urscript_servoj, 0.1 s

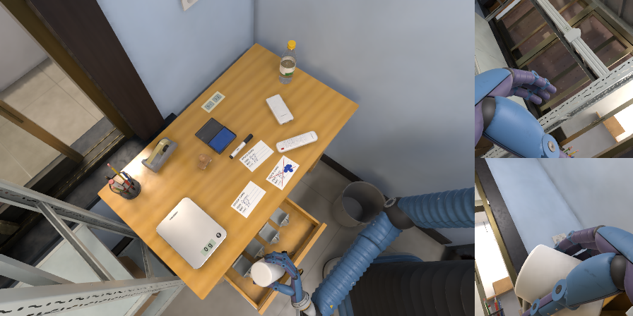R joints 11 12 -42 89 -101 -99 151, 655 -177 837, 89 -42 15, -43 -70 57, 78, tips 13 -4 145, 23 90 143, 6 87 143, -11 85 137. L joints 18 15 -15 119 33 -34 91, 723 57 1137, 36 -92 17, -93 -36 4, 116, tips 15 27 139, 23 -111 142, 6 -111 142, -11 -111 137. Torso joints 439. Camera 698 -185 1788, 1 -38 -92, -100 8 -4
servoj([0.1977, 0.2154, -0.7412, 1.5601, -1.7710, -1.7309, 2.6417]) # right
rq_move(85) # right
set_thumb([0.013, -0.004, 0.145]) # right
set_index([0.023, 0.090, 0.143]) # right
set_middle([0.006, 0.087, 0.143]) # right
set_ring([-0.011, 0.085, 0.137]) # right
servoj([0.3095, 0.2533, -0.2559, 2.0765, 0.5707, -0.5928, 1.5850]) # left
rq_move(0) # left
set_thumb([0.015, 0.027, 0.139]) # left
set_index([0.023, -0.111, 0.142]) # left
set_middle([0.006, -0.111, 0.142]) # left
set_ring([-0.011, -0.111, 0.137]) # left
set_torso([0.439])

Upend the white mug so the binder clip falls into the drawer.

servoj([0.2041, 0.2013, -0.7351, 1.5304, -1.7984, -1.7824, 2.7235]) # right
rq_move(118) # right
set_thumb([0.015, 0.028, 0.148]) # right
set_index([0.021, 0.065, 0.139]) # right
set_middle([0.006, 0.074, 0.140]) # right
set_ring([-0.010, 0.078, 0.136]) # right
